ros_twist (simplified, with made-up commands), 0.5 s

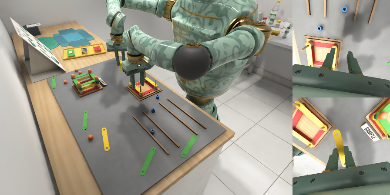R 433 -160 127, 0 0 -100, 91 -41 0, 17. L 423 22 103, -1 -1 -100, 100 6 -1, 33. Base. Camera 665 624 550, -33 -70 -63, -90 44 -2

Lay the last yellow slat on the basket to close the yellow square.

right_twist: {linear: {x: -0.057, y: 0.063, z: -0.008}, angular: {x: 0.00, y: 0.01, z: -0.81}}
right_gripper: {position: 0.009}
left_twist: {linear: {x: 0.190, y: 0.137, z: -0.004}, angular: {x: -0.01, y: -0.01, z: -0.19}}
left_gripper: {position: 0.033}
cmd_vel: {linear: {x: 0.000, y: 0.000}, angular: {z: 0.000}}
